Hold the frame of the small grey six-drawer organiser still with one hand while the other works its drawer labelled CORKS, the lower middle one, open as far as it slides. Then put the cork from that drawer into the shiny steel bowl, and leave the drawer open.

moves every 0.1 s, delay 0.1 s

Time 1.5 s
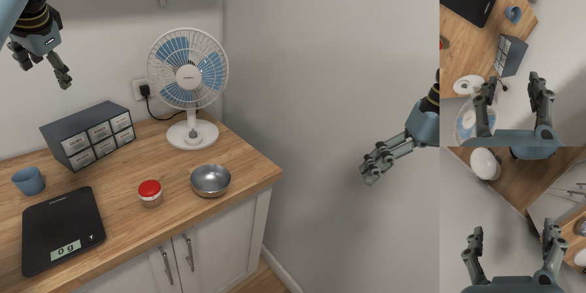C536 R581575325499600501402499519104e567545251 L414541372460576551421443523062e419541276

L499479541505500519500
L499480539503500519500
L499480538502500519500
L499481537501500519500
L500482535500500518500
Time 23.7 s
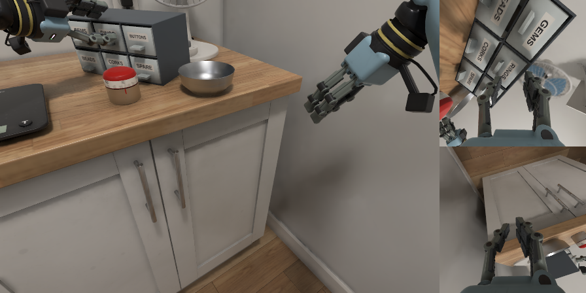C536 R547553351458586529414473456014e559538262 L441522388548522585461419543045e395537266

hold
L498503498
R500500501 L497499496
L494499489498500501500
L491500482499500503521
L493501485501501508500
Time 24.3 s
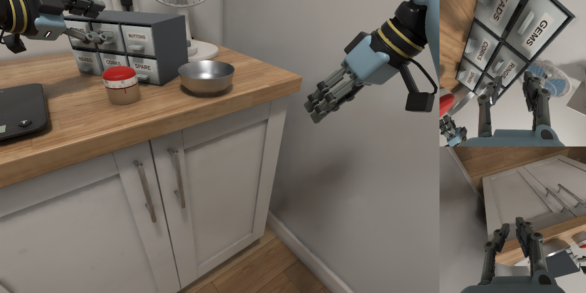C536 R547553351458586529414473456014e559538262 L440522385547524585461419545044e392535264

L497504494502502514500
L499506499502503518500
L499506499503503519500
L498505499503503518500
L498505499502503517500
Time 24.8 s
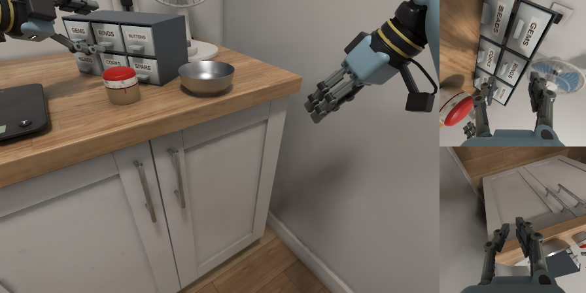C536 R547553351458586529414473456014e559538262 L437524381543533584485411542065e389534262

L498504499502502515500
L498504499502501512500
L499502500501501508500
L500501500501501504500
L500501500501500503500
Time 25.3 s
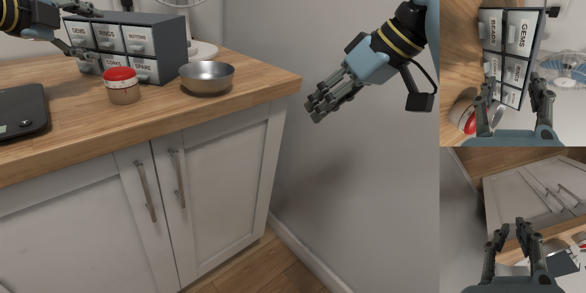C536 R547553351458586529414473456014e559538263 L437526381537540584510408539065e391535264

L500501499500500503500
hold
hold
L503499506502500500500
L505498513504500501500
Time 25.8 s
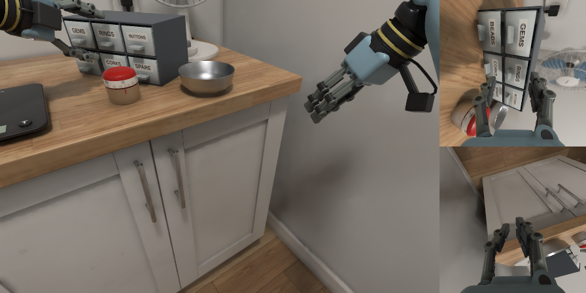C536 R547553351458586529414473456014e559538262 L437527381536540584513409538065e392535264

L506499514503500501500
L505500511
L504500509501500500500
L504500508
hold
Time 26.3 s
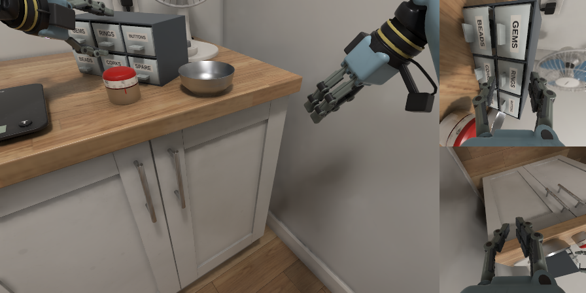C536 R547553351458586529414473456014e559538262 L439526388536537586514407534065e399538269

hold
L500500499
L500500500500500500460
L500500500500500500460
L500500500500500500460
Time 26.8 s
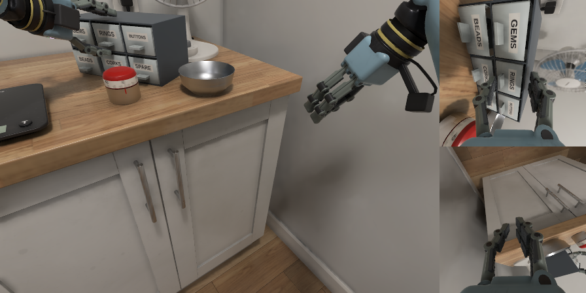C536 R547553351458586529414473456014e559538262 L440527389536537586514407534061e401538270

L500500499500500500460
L500500499500500500490
L500500499499500500490
L500500499499500501490
hold
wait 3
